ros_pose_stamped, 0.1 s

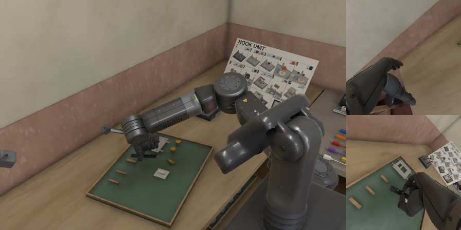R 564 -223 91, 0 0 -100, 47 -88 0, 3, tips 18 33 107, 19 57 109, 7 45 63, -10 42 57, -22 42 52. L 480 334 325, 0 0 -100, -100 0 0, 96, tips 15 12 123, 21 -106 124, 4 -106 125, -13 -107 122, -28 -104 102. Base. Camera -78 391 845, 53 -65 -55, -78 -63 -1
right_pose: {position: {x: 0.5640, y: -0.2226, z: 0.0913}, orientation: {x: -0.970, y: -0.242, z: 0.002, w: 0.000}}
right_gripper: {position: 0.0027}
right_thumb: {thumb_x: 0.0177, thumb_y: 0.0333, thumb_z: 0.1068}
right_index: {index_x: 0.0189, index_y: 0.0575, index_z: 0.1087}
right_middle: {middle_x: 0.0067, middle_y: 0.0445, middle_z: 0.0626}
right_ring: {ring_x: -0.0101, ring_y: 0.0421, ring_z: 0.0565}
right_little: {little_x: -0.0219, little_y: 0.0417, little_z: 0.0515}
left_pose: {position: {x: 0.4801, y: 0.3339, z: 0.3248}, orientation: {x: 0.707, y: -0.707, z: 0.000, w: 0.001}}
left_gripper: {position: 0.0960}
left_thumb: {thumb_x: 0.0151, thumb_y: 0.0120, thumb_z: 0.1231}
left_index: {index_x: 0.0211, index_y: -0.1057, index_z: 0.1242}
left_middle: {middle_x: 0.0040, middle_y: -0.1062, middle_z: 0.1253}
left_ring: {ring_x: -0.0125, ring_y: -0.1069, ring_z: 0.1215}
left_little: {little_x: -0.0281, little_y: -0.1044, little_z: 0.1022}
base: {forward: 0.0000, left: 0.0000, turn_left: 0.000}

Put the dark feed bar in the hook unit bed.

right_pose: {position: {x: 0.5727, y: -0.2461, z: 0.0968}, orientation: {x: -0.944, y: -0.330, z: 0.000, w: -0.001}}
right_gripper: {position: 0.0000}
right_thumb: {thumb_x: 0.0179, thumb_y: 0.0421, thumb_z: 0.1027}
right_index: {index_x: 0.0200, index_y: 0.0492, index_z: 0.1041}
right_middle: {middle_x: 0.0067, middle_y: 0.0446, middle_z: 0.0625}
right_ring: {ring_x: -0.0105, ring_y: 0.0415, ring_z: 0.0571}
right_little: {little_x: -0.0216, little_y: 0.0417, little_z: 0.0515}
left_pose: {position: {x: 0.4803, y: 0.3339, z: 0.3251}, orientation: {x: 0.707, y: -0.707, z: 0.000, w: 0.001}}
base: {forward: 0.0000, left: -0.0001, turn_left: 0.000}
